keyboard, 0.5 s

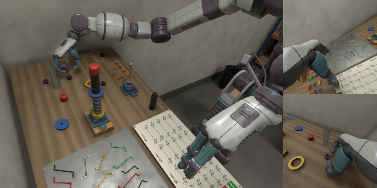R -306 616 762, 20 94 -27, -80 0 -60, 19, tips 24 31 133, 25 85 135, 9 55 92. L 203 389 220, 0 100 0, 84 0 55, 119, tips 21 13 152, 30 -130 154, 6 -130 154. Base. Camera 644, 8 69 72, 99 -11 0

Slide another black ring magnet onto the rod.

R> a1 f25 s16
